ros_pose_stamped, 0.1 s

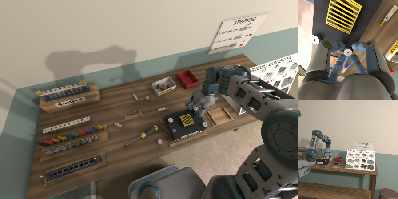R 314 432 107, 0 0 -100, 39 92 0, 36, tips 0 -27 158, 27 0 157, 0 28 157, -27 0 158. Base. Head 70 58. Camera -36 228 696, 18 50 -85, 94 -34 0
pose: {position: {x: 0.3144, y: 0.4325, z: 0.1069}, orientation: {x: 0.199, y: 0.980, z: 0.002, w: 0.000}}
gripper: {position: 0.0361}
thumb: {thumb_x: 0.0000, thumb_y: -0.0272, thumb_z: 0.1576}
index: {index_x: 0.0275, index_y: 0.0000, index_z: 0.1570}
middle: {middle_x: 0.0000, middle_y: 0.0279, middle_z: 0.1572}
ring: {ring_x: -0.0272, ring_y: 0.0000, ring_z: 0.1577}
base: {forward: 0.0000, left: 0.0000, turn_left: 0.000}
head: {pan: 1.220, tilt: 1.012}

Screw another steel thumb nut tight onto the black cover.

pose: {position: {x: 0.3154, y: 0.4322, z: 0.1069}, orientation: {x: -0.070, y: 0.998, z: 0.002, w: 0.000}}
gripper: {position: 0.0360}
thumb: {thumb_x: 0.0000, thumb_y: -0.0271, thumb_z: 0.1576}
index: {index_x: 0.0273, index_y: 0.0000, index_z: 0.1570}
middle: {middle_x: 0.0000, middle_y: 0.0278, middle_z: 0.1573}
ring: {ring_x: -0.0270, ring_y: 0.0000, ring_z: 0.1578}
base: {forward: -0.0001, left: 0.0000, turn_left: 0.000}
head: {pan: 1.219, tilt: 1.012}
